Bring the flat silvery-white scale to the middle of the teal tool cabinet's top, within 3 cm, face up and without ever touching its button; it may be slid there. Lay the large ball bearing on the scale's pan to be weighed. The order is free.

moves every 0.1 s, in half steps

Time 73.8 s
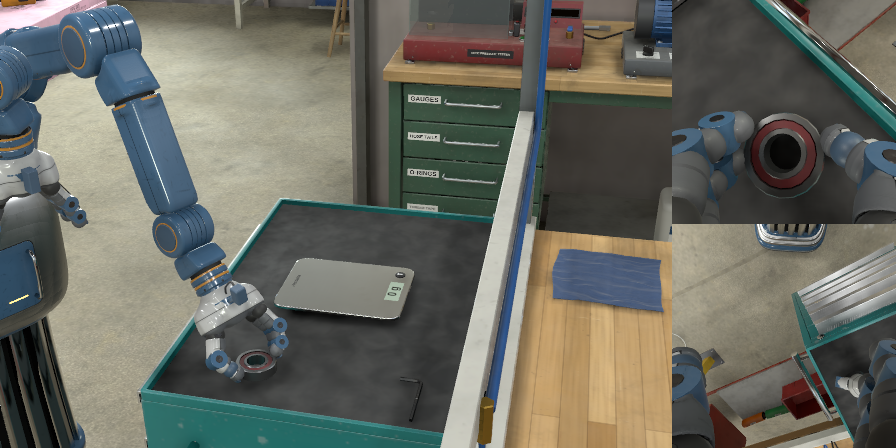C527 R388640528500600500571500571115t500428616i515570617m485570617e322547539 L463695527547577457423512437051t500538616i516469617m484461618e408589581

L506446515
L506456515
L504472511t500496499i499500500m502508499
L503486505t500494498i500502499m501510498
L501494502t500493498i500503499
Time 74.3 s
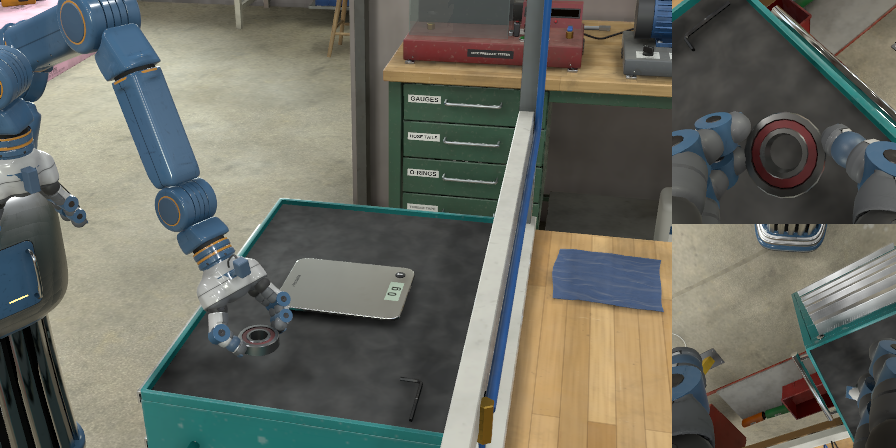C527 R388640528500600500571500571115t500428616i515570617m485570617e322547539 L465687530547577457423512437051t500538616i515468616m484461618e408581585

hold
Lt500494499m502510498
L500498504m503509498
L508498518t500495499i500500501
L519498538500498500500m503508498
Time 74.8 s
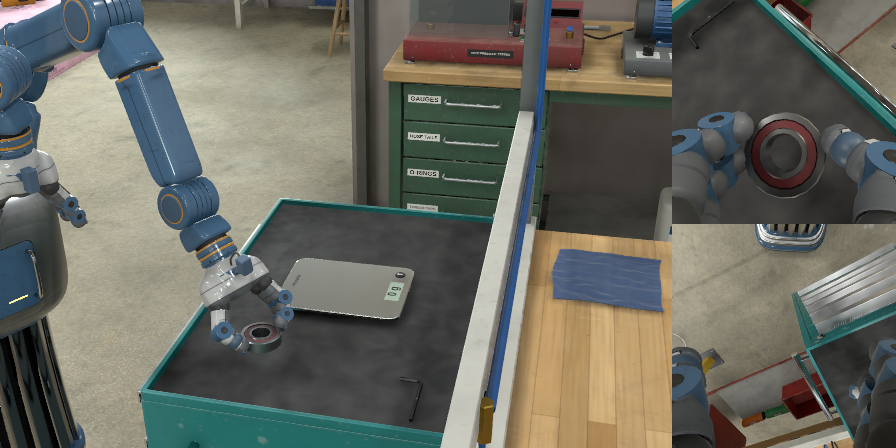C527 R388640528500600500571500571115t500428616i515570617m485570617e322547539 L466687533547577457423512437050t500538616i515469616m484461618e409581587

L531496560t500496499i500499500
L541496578500496500500i500499500
L546496586500496500500t500496500m502507499
L548496590500496500500m502508498
L548496590500496500500t500495499m501509498
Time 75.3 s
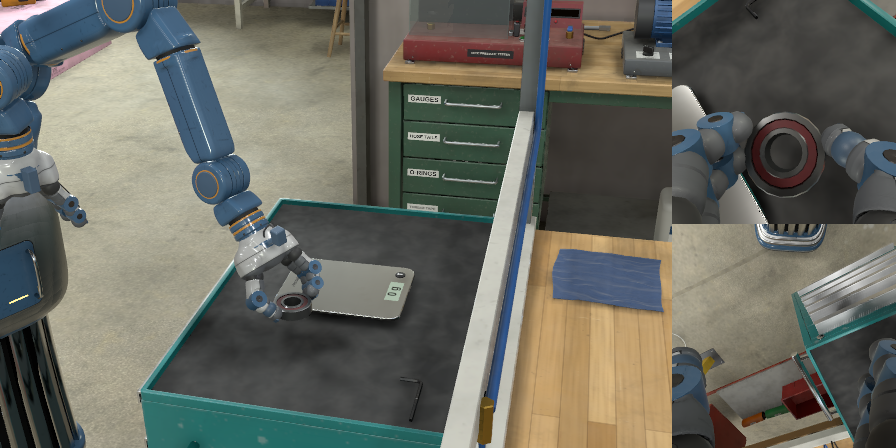C527 R388640528500600500571500571115t500428616i515570617m485570617e322547539 L478686556549577459426512434051t500539616i515469616m485461618e419579603

L548496590500496500500
L546496591500496500500m501508498
L546498591500496500500
L546504586500496500500
L542516580500496500500
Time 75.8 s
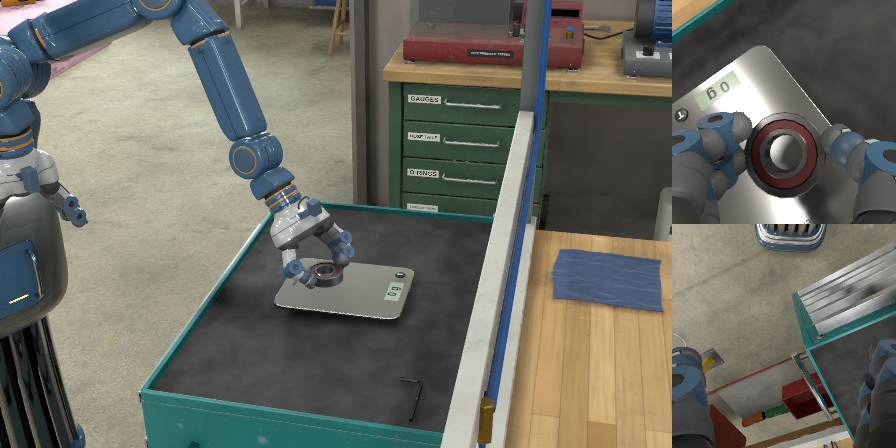C527 R388640528500600500571500571115t500428616i515570617m485570617e322547539 L491687580551577461428512431051t500538616i515469616m484461618e427581626

L528528553
L513536527
L504528507
L500516500
L498508501
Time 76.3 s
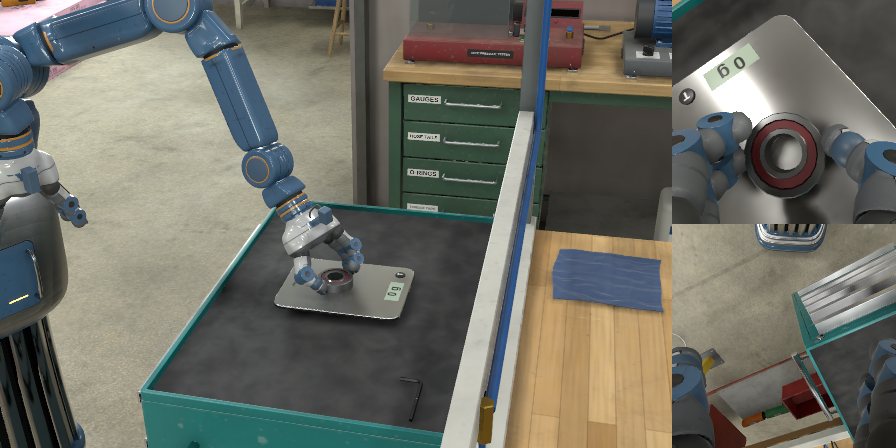C527 R388640528500600500571500571115t500428616i515570617m485570617e322547539 L494694585551577461429512431051t500538616i515469616m484461618e430589633

Lm503509498
hold
hold
hold
Li500501500m501509498
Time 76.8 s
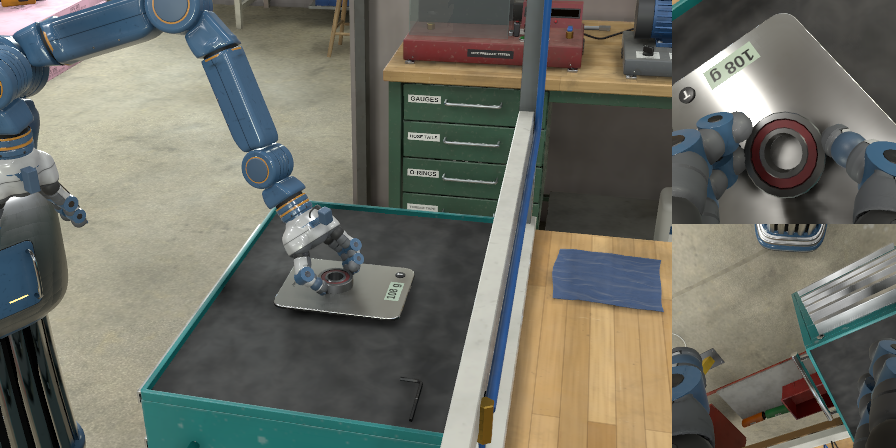C527 R388640528500600500571500571115t500428616i515570617m485570617e322547539 L494695586551577461429512431051t500538616i515469616m485461617e430589633

L498500501t500497500m501505499
Lt500499500i500499500m500501500
L497500502t500501500m500499500
Lt500502500i500497500m500499500
L498498501t500503500i500497500m500498500
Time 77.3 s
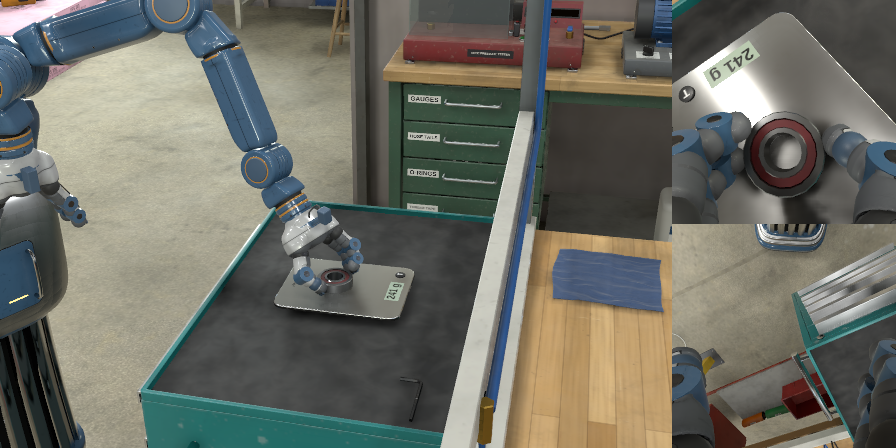C527 R388640528500600500571500571115t500428616i515570617m485570617e322547539 L493695586551577461429512431054t500540616i515467617m485459618e430589633

Lt500504500i500496500m500497500
L500490500t500509500i500488501m500492500
L500474500t500513500i500482501m500487500
L495456503t500517500i500479501m500484500
L489442509i500483500
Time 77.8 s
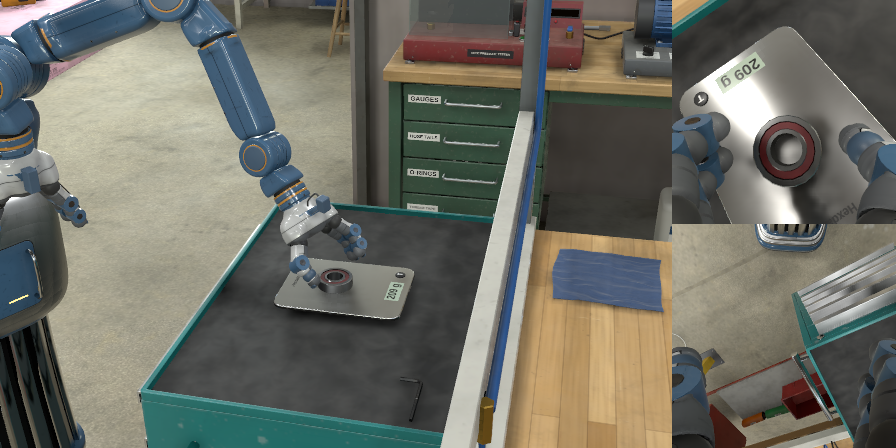C527 R388640528500600500571500571115t500428616i515570617m485570617e322547539 L493688586551577461429512431084t500554616i515449618m485446618e429584633

L476436518m500493499e473438513
L458436528e467432519
L454442533e465436527
L456452532
L466464526
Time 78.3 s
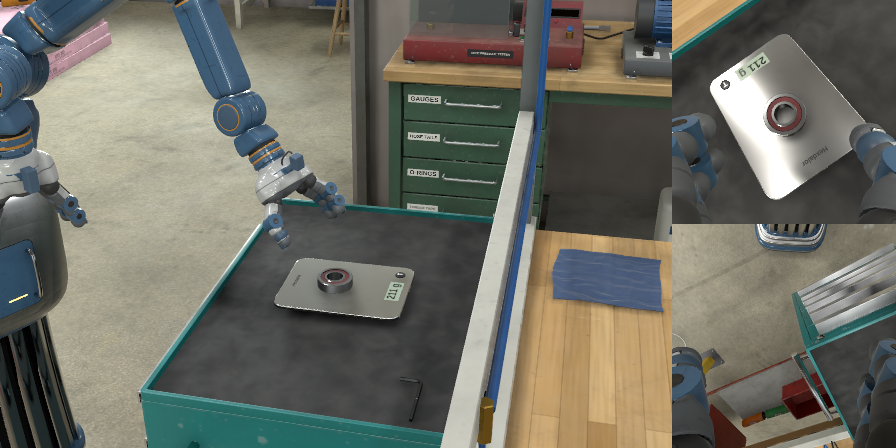C527 R388640528500600500571500571115t500428616i515570617m485570617e322547538 L482672594551577461429512431095t500560616i515442618m485442617e420567639

L478476517
L487488510
L495496503
hold
hold
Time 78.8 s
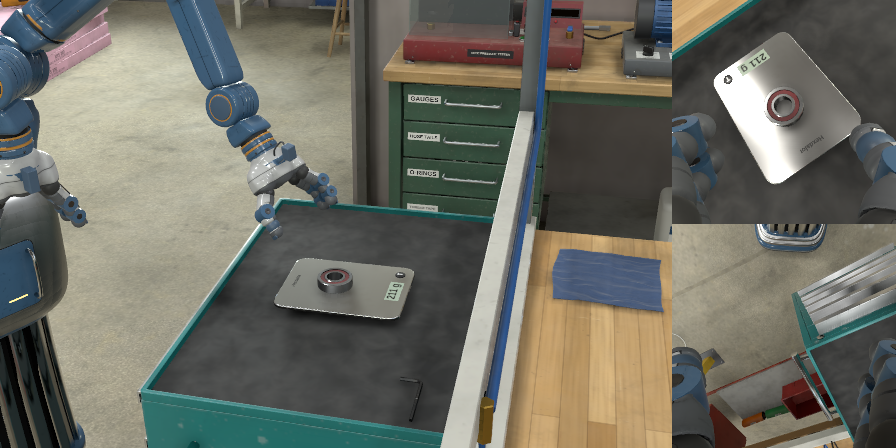C527 R388640528500600500571500571115t500428616i515570617m485570617e322547538 L479670595551577461429512431095t500560616i515442618m485441617e417563641

hold
hold
hold
hold
hold
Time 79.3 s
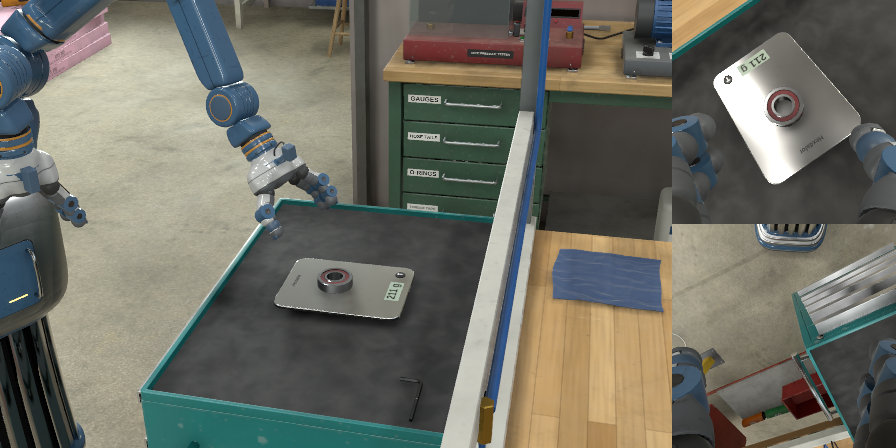C527 R388640528500600500571500571115t500428616i515570617m485570617e322547539 L479670595551577461429512431095t500560616i515442618m485441617e417563641

done
